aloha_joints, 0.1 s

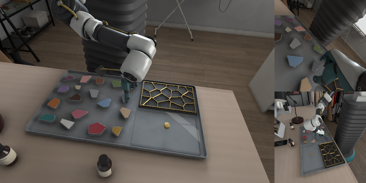R joints 2 45 83 72 -107 -121, 275 -446 58, 0 -5 -100, -50 86 -5, 39, tips 15 10 125, 15 84 125, 6 44 74, -10 40 66, -22 39 60. Torso joints 429. Base. Camera 488 -883 544, -25 67 -70, 92 40 5
[0.032, 0.778, 1.451, 1.264, -1.865, -2.113, 0.40, 0.015, 0.010, 0.125, 0.015, 0.084, 0.125, 0.006, 0.044, 0.074, -0.010, 0.040, 0.066, -0.022, 0.039, 0.060, 0.429, 0.000, 0.000, 0.000]

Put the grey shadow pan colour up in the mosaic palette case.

[0.042, 0.736, 1.409, 1.232, -1.896, -2.204, 0.40, 0.015, 0.010, 0.124, 0.015, 0.084, 0.125, 0.006, 0.044, 0.074, -0.010, 0.040, 0.066, -0.021, 0.039, 0.060, 0.429, 0.000, 0.000, 0.000]
